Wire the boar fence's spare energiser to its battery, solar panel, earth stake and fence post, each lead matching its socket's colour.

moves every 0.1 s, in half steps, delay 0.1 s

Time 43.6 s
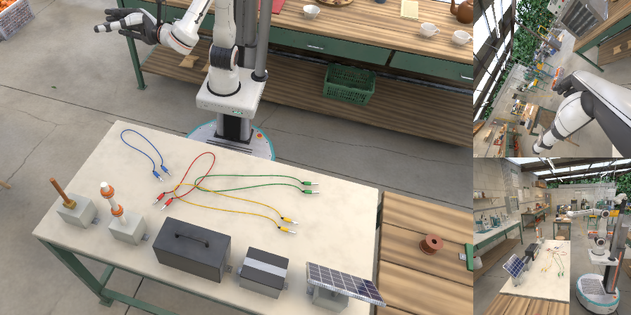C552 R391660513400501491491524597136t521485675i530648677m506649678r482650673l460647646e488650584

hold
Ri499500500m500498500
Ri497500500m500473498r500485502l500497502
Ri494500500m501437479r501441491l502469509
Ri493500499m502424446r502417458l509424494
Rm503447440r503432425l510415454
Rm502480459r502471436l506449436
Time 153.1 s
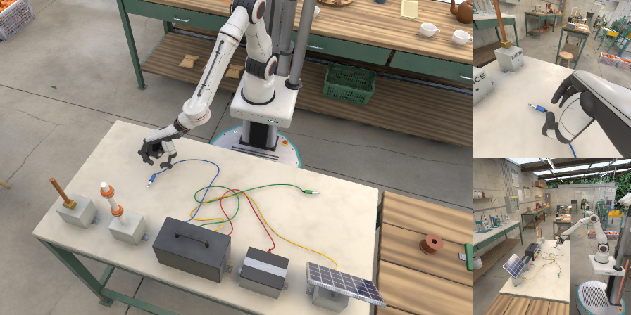C552 R425774448488590459404500529013t525542655i525591657m509562605r486557594l469556585e511657540

hold
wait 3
R490514489502500501500
R477530477503502499500
R478538475
R485534480
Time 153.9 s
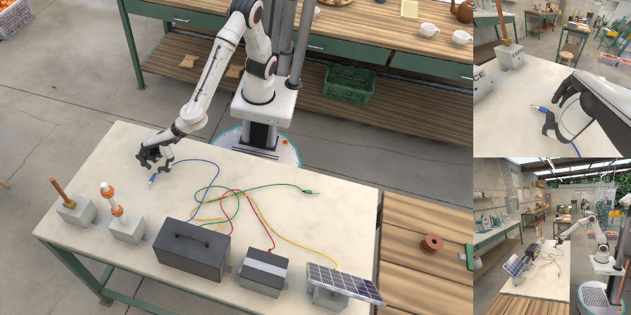C552 R422779445488591460404501529013t525542655i525591657m509562605r486557594l469556585e508659536

R494528489499500502500
R498524495
R501520498
R502518501
hold
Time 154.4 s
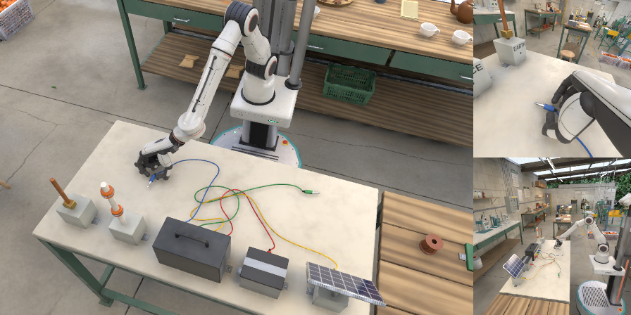C552 R421786442488591460404500529013t525542655i525591657m509562605r486557594l469556585e504663530

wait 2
Rt499504500i500495500
hold
Ri500495500
Rt500503500i501495500
hold
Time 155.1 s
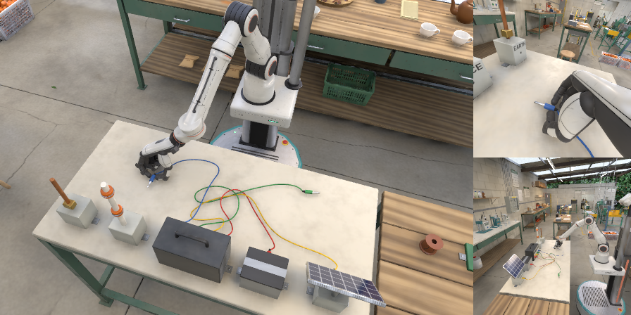C552 R421787442488591460404500529007t525546654i525586656m509562605r486557594l469556585e504663529

Rt500503500i501495500
Rt499503500i500496500
Rt499499500i499500500
Rt500501499i500498499m500500499r500500499l501500499
Rt500505498i501495497m500499495r500500496l501500496
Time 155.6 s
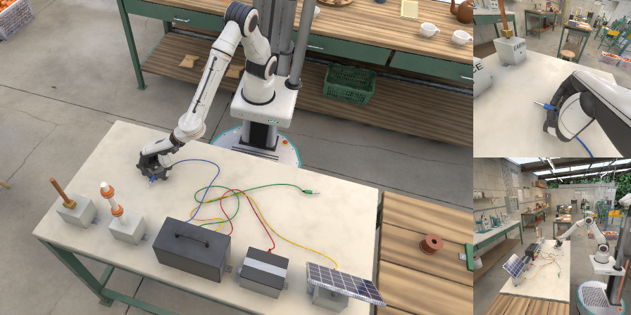C552 R421787442488591460404500529002t525548654i526581657m509562605r486557594l469556585e504663529

Rt500508497i501492496
Rm500500495r500500496l501501496
Rt500508498i501492497m500500495r500500496l501501496
Rr500501496
Rm500500496r500501496l500501497
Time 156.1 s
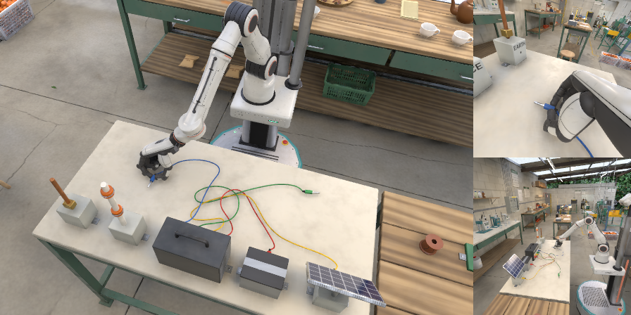C552 R421787442488591460404500529000t525550653i526579656m509562598r486557588l470557579e504664529

Rt501508497m500500496r500501496l500501497
hold
R499492502t501512495i502489494m500501496r500501497l500501497
R499474502t502514494i503487493l500501497
R501450494493502501500t501513495i502488494m500501497r499502498
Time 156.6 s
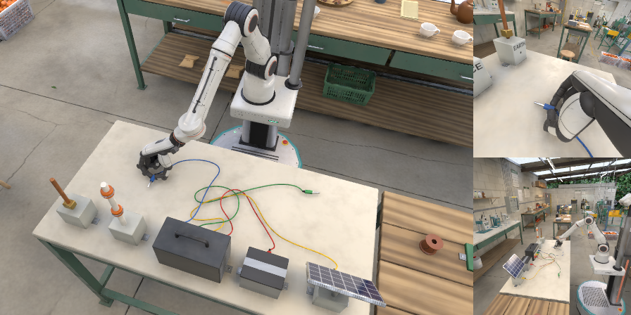C552 R421787443488591460404500529000t525550654i526579656m510562592r486558582l469558575e504663530

R502434481483502504500t501508497i501492496m500502498r499502498l500501498
R501436468474504504500t501506498i501493497
R500446459468504504500r500502499
R498462445470502504500
R499478428473500506500t501509496i501491495l501500500
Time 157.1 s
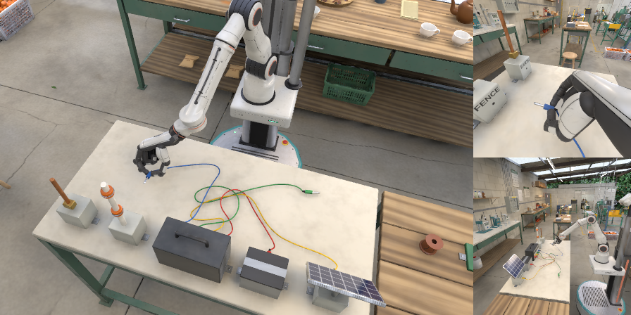C552 R420772435484582446405503532001t524550654i526579657m510564589r486560579l469560572e508660535

R498498419482498507500t502510496i502489495
R497518420492498508500t502512495i502488494
R495526437499498508500t502513494i503487493
R496524455t502514494i503486492
R495512476
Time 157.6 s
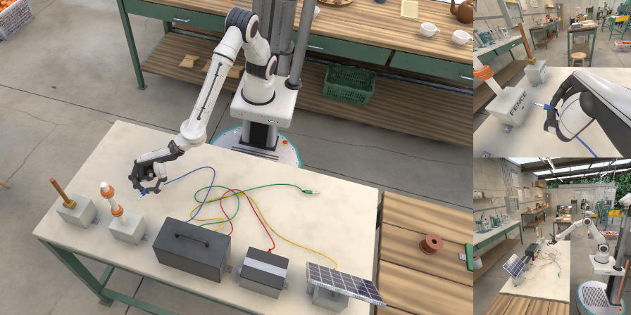C552 R419773415481574436405501530000t524550654i526579657m510565589r486561579l469560572e504667523

R497504492499500502500
R500500500t502513494i501488493
Rt501508496i500492495m500500499r499500499
Rt501506497i500494496
hold
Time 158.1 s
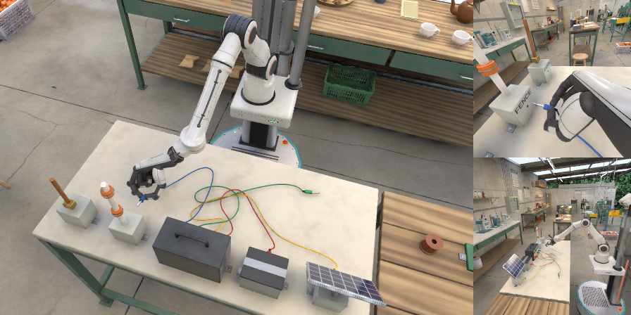C552 R418774411480574436405500530000t524550654i526579657m510565589r486561579l469560572e503669520

R500498500504500500500
R498500495515502496500m500500501
R497502488523504492500
R497502486526504491500t502508497i502492496
R498504488526502491500t502509496i502491495
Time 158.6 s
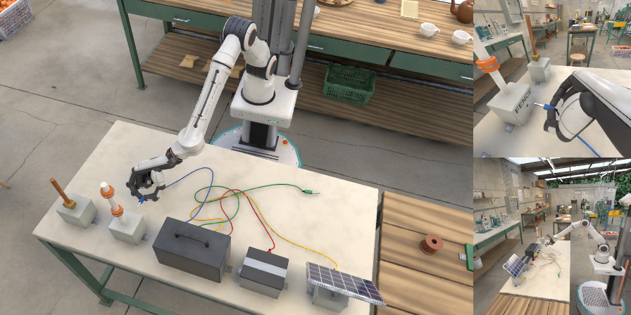C552 R418775410481580443405500531001t524550654i526579657m510564589r485561579l469560572e503671518

R498502488528502490500t502511496i502489495
R497504488523502492500t502512495i502488494
R497502486512500497500t502514494i502487493
R497500488i502486492
R497496488500500500500t502511495i502489494
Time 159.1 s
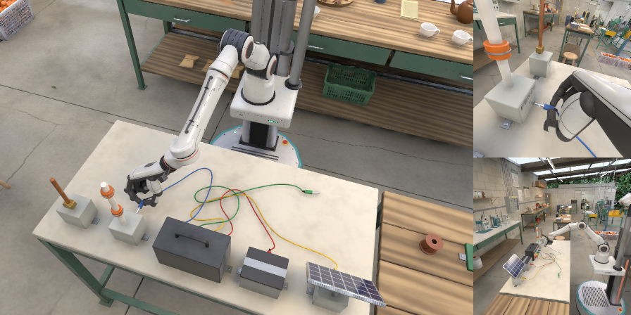C552 R417777407486591461406500534000t525550654i526579657m510565589r485561579l469560572e501678511

R497498488t502506498i502493497m500500499
R496498489i501494497
R497498492
hold
hold
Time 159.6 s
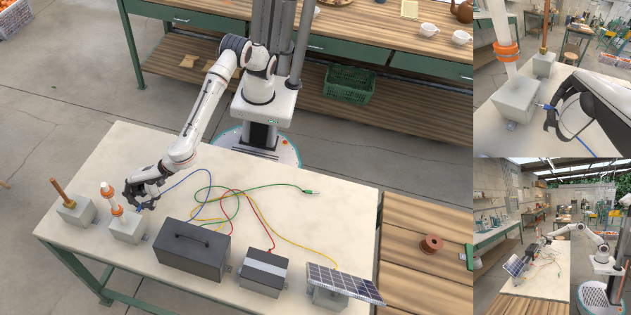C552 R416777404486591461406500534001t525550654i526579657m510565588r485561579l469560572e500681508

hold
R500496500t501508497i501492496m500499501l500500501
R501496498t502511495i502490494r500500501
R501498498i502489494
R499498497t502512495i502488494r500501500
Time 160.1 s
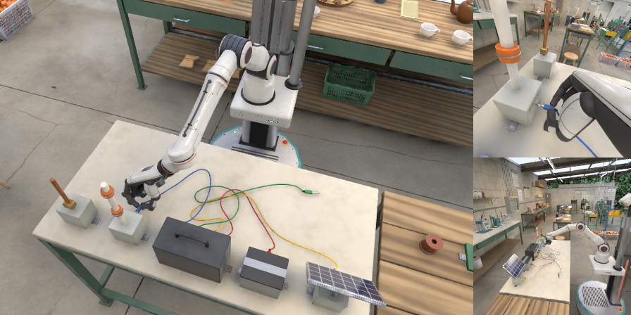C552 R416777403486591461406500534000t525550654i526579657m510564589r485561580l468560572e500681508

R498498495
R499498493r500500499
R498498490500504500500
R498498488500508500500t503514494i503486492
R496498483500508500500t504517493i503484491
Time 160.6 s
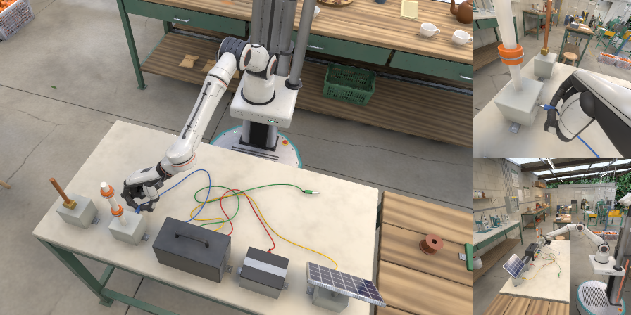C552 R415777402485591462407500536000t524550654i526579657m510564589r485561580l468560572e499683507

R495500482500510500500t504519491i504482489
R495500482t505522489i504480487
R494498478499504502500t507524488i505478486
R492498473t506525487i505477485
R492500477500500500500
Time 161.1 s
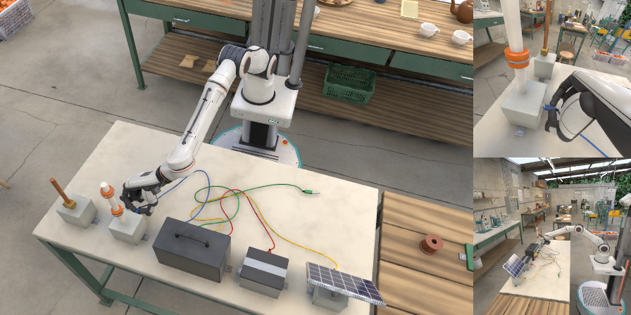C552 R414777398483591462409500541000t522551654i526578656m510564589r485561580l468560572e499688503

R495500487
hold
hold
R498498495t503513495i502487494
R500498500t501500500i500499500
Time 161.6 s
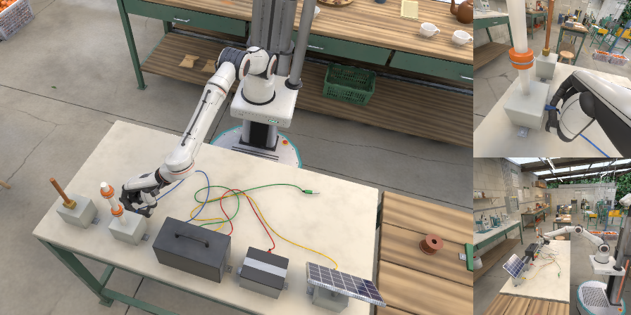C552 R414777397483591462409500541000t521551654i526579656m510564589r485561580l468560572e498690501

Rt500499500i500501500
R502498501t500498500i500502500
R507484514t500498499i500502499
R517468527500496500500t501497500i500502500
R541458537496486498500t502492500i499510500m500499506r500497504l501497503
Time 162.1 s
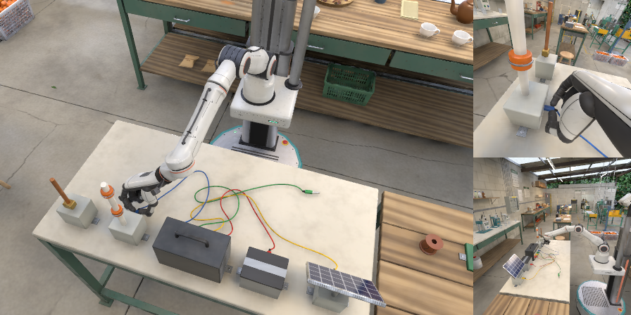C552 R415775398483591462409500541003t521548654i526582656m510564589r485561580l468560572e499688503

R564460539490474498500t503495501m499498510r501496505l501498504
R578468536486470496500i499506500m499498510r500498508l501497508
R581478530485468494500m499500508r500499505l501499505
R580486526482468492500t501500500m500500506r500500504
R580490526480468491500m500500503r500500503l501500502
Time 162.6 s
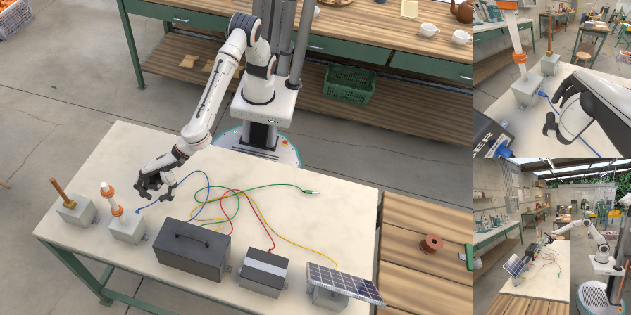C552 R434767406496586449402505517012t524542655i525591657m509561602r486557588l469556580e507668520

R583492525481468489500m500500503r500500503l501500502
R582492522481470488500m500501502r500500503l500500502
R584492521480470487500r500500503l500500503
R588494523480468487500
R593496523481468488500
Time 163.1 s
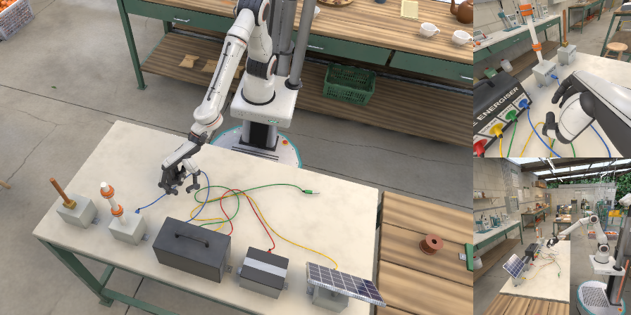C552 R458764411520574436402515487013t524542655i525591657m509562605r486557593l469556584e514658537

R597500522486466487500
R602506522488466488500l501499500
R604508521490464489500
R605506519492464492500
R601504518495464496500
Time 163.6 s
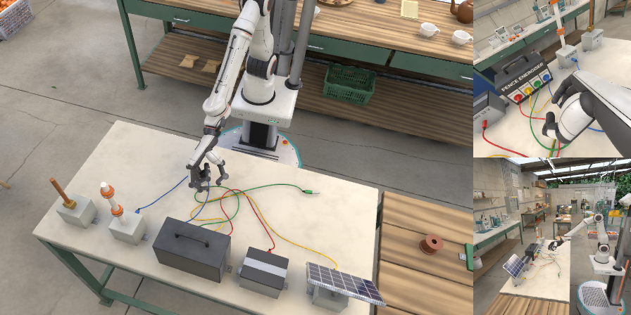C552 R486763417546564438413520456013t524542655i525591657m509562605r486557593l470555584e519654547

R601504518498462499500
R602506516501462503500
R598506514502462505500
R597506513502462510500
R593506512503462512500
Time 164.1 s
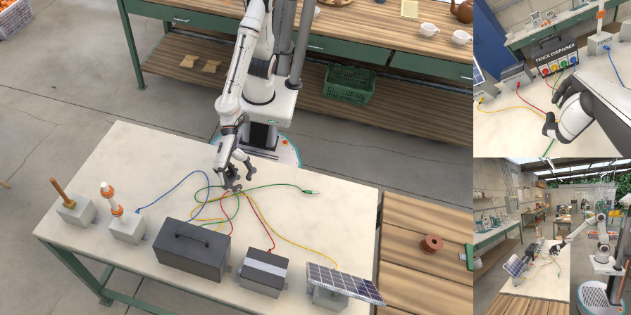C552 R514764422562565456431518430013t524542655i525591657m509562605r486557593l470555584e522653550

R590506513504464515500
R587508511504466517500
R583508510503466519500
R578506510500468520500
R576506511500468520500
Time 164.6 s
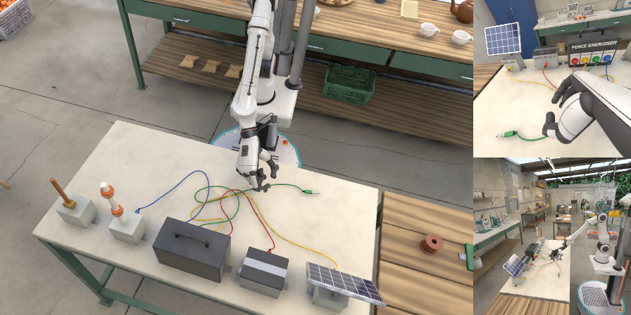C552 R538767427561576479454512412013t524542655i525591657m509562605r486557593l470555584e526652551

R576506511499468522500
R577508509498470521500
R576510511496470520500
R571514513496470520500
R556516511497476516500
